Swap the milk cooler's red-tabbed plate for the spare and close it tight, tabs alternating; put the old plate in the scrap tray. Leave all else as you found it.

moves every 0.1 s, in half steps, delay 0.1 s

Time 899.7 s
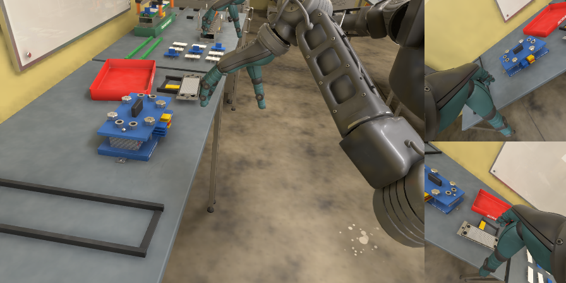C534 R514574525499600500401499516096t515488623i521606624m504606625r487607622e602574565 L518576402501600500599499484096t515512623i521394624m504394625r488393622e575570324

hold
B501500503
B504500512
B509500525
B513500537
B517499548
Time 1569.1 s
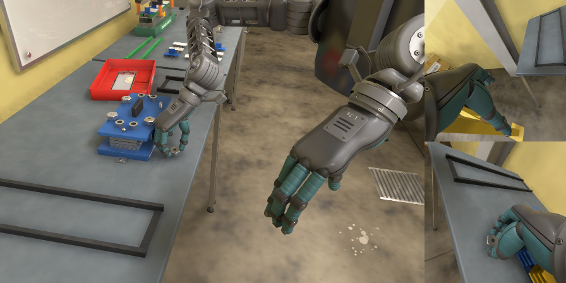C534 R482626428500600500415500447024t515524624i524564625m506563625r490540566e500559532 L539576331501600500585499552096t515512623i521394624m504394625r488393622e634569310

R497420504498434498500t501513497i498491498r500500497
R493426511498428498500t501514496i498490497m499493497r500500497
R488436518498428500500t501517496i498489497m499492497
R485450524498430500500m500493497r500500497
R483458530498430500500r500501497
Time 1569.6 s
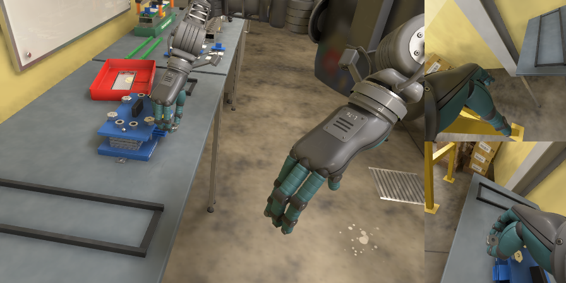C534 R481607431500600500455501410022t515526624i524564626m506562625r490540561e506552542 L539576331501600500585499552096t515512623i521394624m504394625r488393622e634569310

R480468539498430500500
R477476543498428500500e500492504
R475484547500426500500t502517495r500501498
R476490551500422500500
R474496555500422500500
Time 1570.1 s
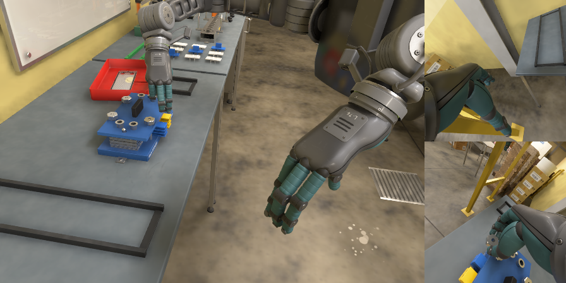C534 R475599441500600500519500402022t515526625i524564626m507562625r490541558e507550544 L539576331501600500585499552096t515512623i521394624m504394625r488393622e634569310

R471498558498422500500r499501499
R469500562500424500500
R469502564500430500500e478498470
R474506553502444500500e485496476
R482512536502464502500
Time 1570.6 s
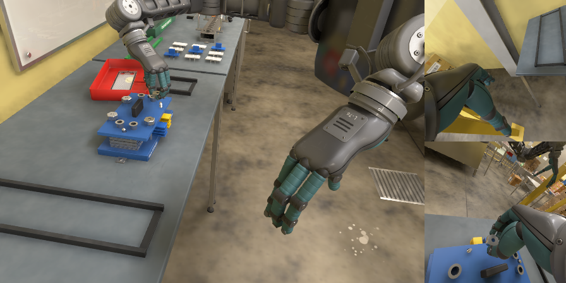C534 R468599457500600499577499436022t515526624i524564626m507562625r489543556e503551538 L539576331501600500585499553096t515512623i521394624m504394625r488393622e634569310

R492514517502480502500
R499510506
hold
hold
hold
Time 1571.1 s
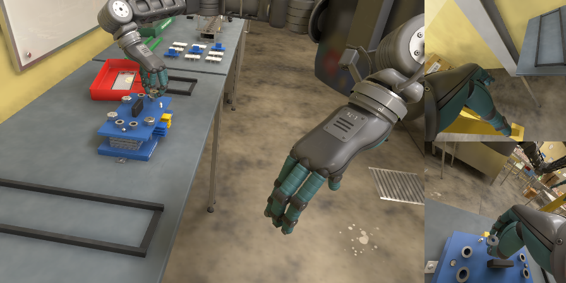C534 R465601462500600500587500451022t515526624i524564626m507562625r489543556e501551536 L539576331501600500585499552096t515512623i521394624m504394625r488393622e634569310

R510508501
R518516500
R521520506
R513518510
R507514509t503517496m499494498r500501500
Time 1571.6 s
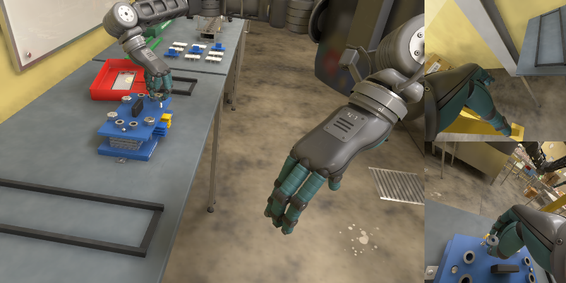C534 R469604463500600500587500451022t515526624i524564626m507562625r489543556e503552538 L539576331501600500585499553096t515512623i521394624m504394625r488393622e634569310

R503512506
R502510502
R500508500
R500508500
R500508500
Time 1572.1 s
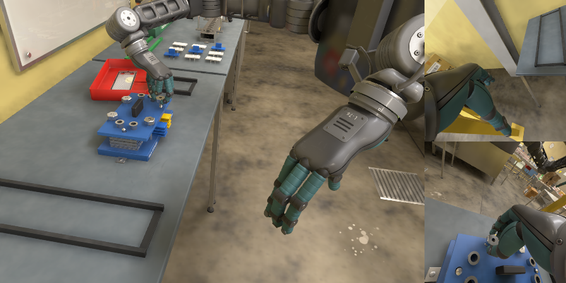C534 R469607464500600500587500451022t515526625i524564626m506562625r489543556e504552539 L539576331501600500585499553096t515512623i521394624m504394625r488393622e634569310

hold
R500506502
hold
hold
R500502502
R500498502
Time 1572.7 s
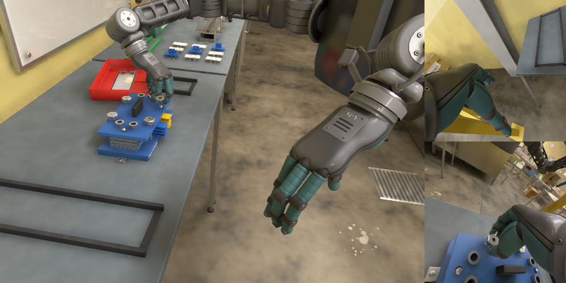C534 R469607464500600500587500451021t515527625i524564626m506562625r489543556e503552539 L539576331501600500585499553096t515512623i521394624m504394625r488393622e634569310

R500496504
R499496506
hold
Rt501516495i498488496m500495498
hold
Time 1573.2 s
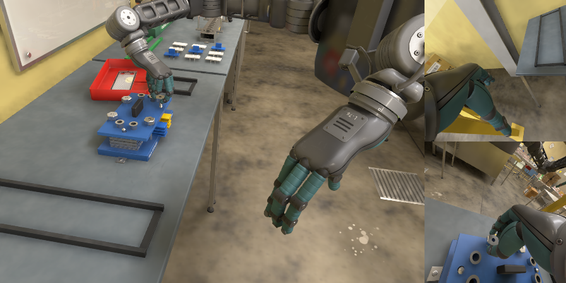C534 R469607465500600500587500451022t516526625i524564626m506562625r489543556e504552539 L539576331501600500585499553096t515512623i521394624m504394625r488393622e634569310

hold
R500502500
R500504500
R500506500
R500506500
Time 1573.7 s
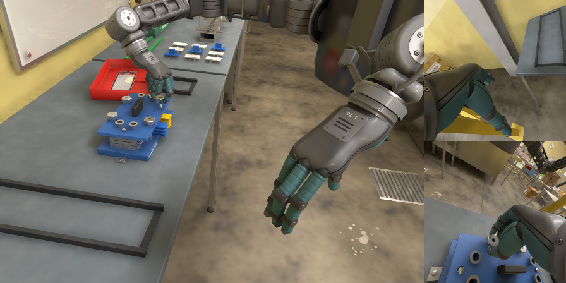C534 R469607464500600500587500451022t515526624i524564626m506562625r489543556e504552539 L539576331501600500585499552096t515512623i521394624m504394625r488393622e634569310

hold
hold
hold
R500502500
R500504500
R500504500
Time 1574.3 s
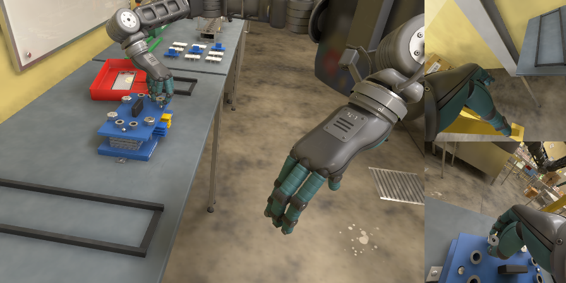C534 R469608464500600500587500451022t515526624i524564626m506562625r489543556e504553539 L539576331501600500585499552096t515512623i521394624m504394625r488393622e634569310

hold
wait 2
R498502500t503523493i498485495m500492497
R498506500t503525492i498484494m500491496
R500506500t503526492m500490496
R500506500500506500500i497484494
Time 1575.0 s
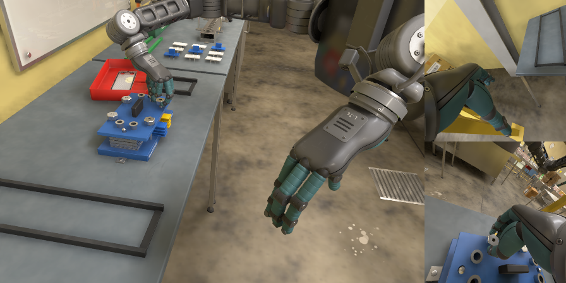C534 R469609464500600500587500451021t515527624i525563625m506562625r489543556e504553539 L539576331501600500585499553096t515512623i521394624m504394625r488393622e634569310

R498504500500544500500
R498502502500584500500i496484494
R500502502500606500500
R500502502502608500500
R500502500500604500500
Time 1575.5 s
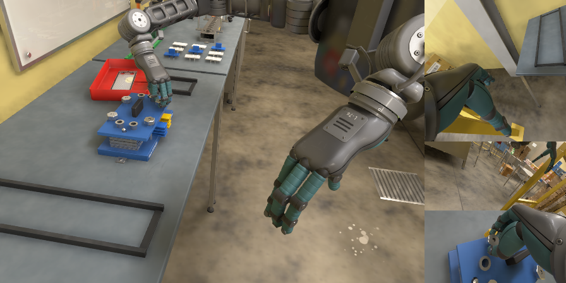C534 R469610464500600500553500415021t514527624i524563625m506562625r489543556e512552549 L539576331501600500585499552096t515512623i521394624m504394625r488393622e634569310

R500504500500598500500
R502502500500590500500
R502502500500582500500
R502504500498578500500t506526491
R504504500500576500500
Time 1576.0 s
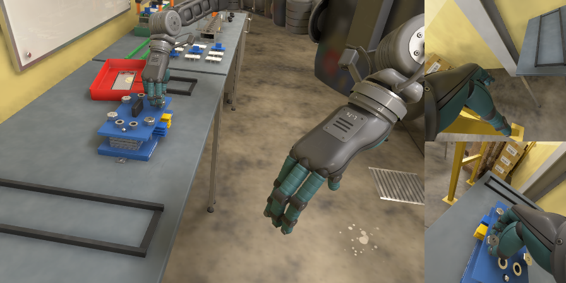C534 R469610464500600501470501405021t513527624i524563625m506562625r489543556e525549561 L539576331501600500585499553096t515512623i521394624m504394625r488393622e634569310

R504504500500574498500e505504505
R504504500500576498500
R506504497502580500500
R506504497502584500500
R504506498502590500500
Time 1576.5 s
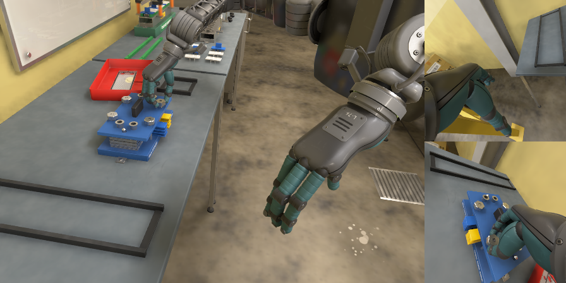C534 R468610465500600500416500446021t514527624i524563625m506562625r489543556e526550561 L539576331500600500585500552096t515512623i521394624m504394625r488393622e633569310

R504506498502600500500e433510444 Le502500500
R504504498502608500500
R504504498504610500500
R502504496504610500500
R502504496504610500500
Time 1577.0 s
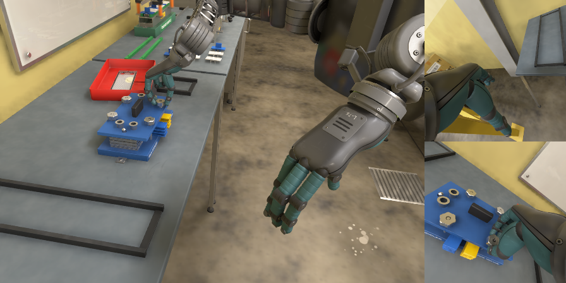C534 R469610465500600499406500534021t514527624i523563625m506562625r489543556e509553547 L539576331501600500585499553096t515512623i521394624m504394625r488393622e633569310

R502504496502590500500t503515496i499491497m500495498
R502504496502548500500t501501500i500499500m500499500
R502504498500496500500t501498500i500502500m500502500
R502504498500442500500t501496500i500504500m500503500e523488542
R502504498500406498500t501494500i500507500m500508500r500499502
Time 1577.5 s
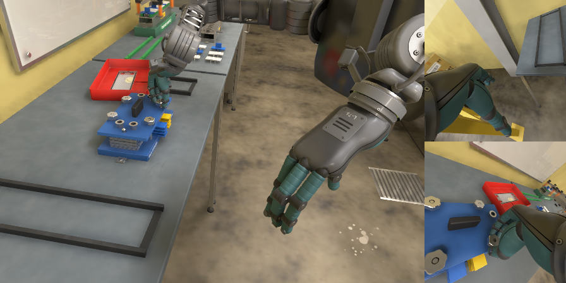C534 R469610465500600500439500579024t514525624i524565625m506564626r489543556e501556534 L539576331501600500585499552096t515512623i521394624m504394625r488393622e633569310

R500502498498392498500t501496500i500507500m501510500r501498506
R498502496496388498500t501499500m501511500r501497506
R500502498496388500500i500501500m501508500r501498507
R502498500496394500500m501500500
R500498502496402500500t500501500m500497500r500500503
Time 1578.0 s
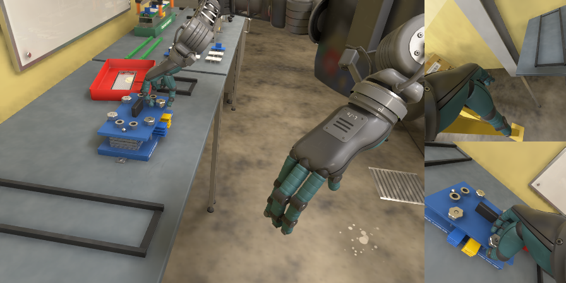C534 R469610464501600500400501498037t515521624i524573625m506575625r490540562e516552554 L539576331501600500585499553096t515512623i521394624m504394625r488393622e634569310

R498498500496408500500
R498498498496414500500r500500501
R498498496498420500500
R498498498498424502500
R498498502498426502500
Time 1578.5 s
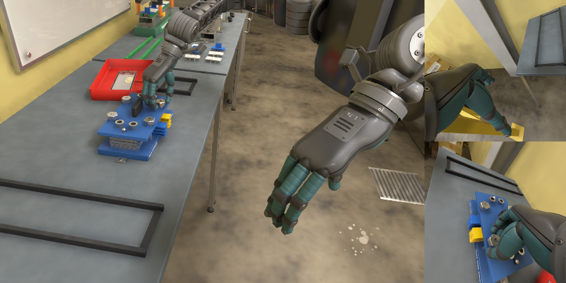C534 R469610464501600500434501425034t515522624i524572625m506571625r490540566e527549562 L539576331501600500585499553096t515512623i521394624m504394625r488393622e634569310

R498498502498426500500
R498498498498422500500
R500500498498414500500
R500500498500408500500
R500500500500400500500e439506447 Le500500500
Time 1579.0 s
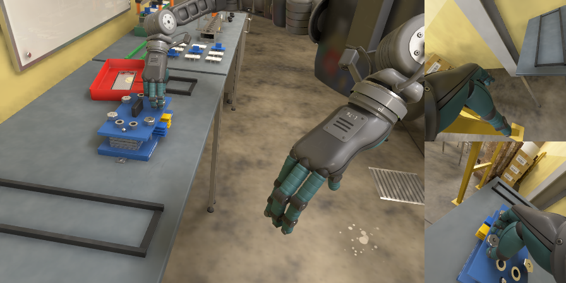C534 R469610465500600500499500400034t515522624i524572625m506571625r490540566e521550558 L539576331501600500585499553096t515512623i521394624m504394625r488393622e634569310

R500500498498394500500t500504500i500495500m500496500
R498498498498392502500
R502502500500396500500t500504500i500495500m500496500
R502500500500430500500t500504500i500495500m500496500
Rt500499500i500495500m500496500
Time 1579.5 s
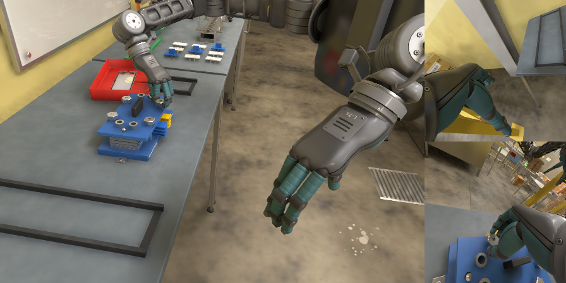C534 R469610464500600499580500440027t515525624i524567625m506568625r490540566e505553542 L539576331501600500585499553096t515512623i521394624m504394625r488393622e633569310

Ri500499500m500496500
R500502502502500500500m500496501
Rt500505499i499496499m500499500
Rt501515497i499491498m500495498r500500498
Rt502520495i498489497m500493496r500500497
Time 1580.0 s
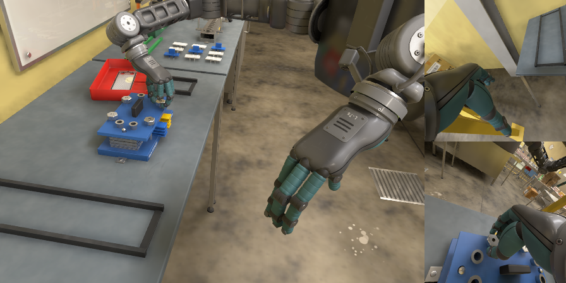C534 R469610464501600500587499451025t515524624i524565626m506564626r490540566e503553539 L539576331501600500585499553096t515512623i521394624m504394625r488393622e634569310

Rm500492496
Rt502518495i498488497r500500497
R498502504r500500497
hold
Rt502519495i498487496m500492497r500500497
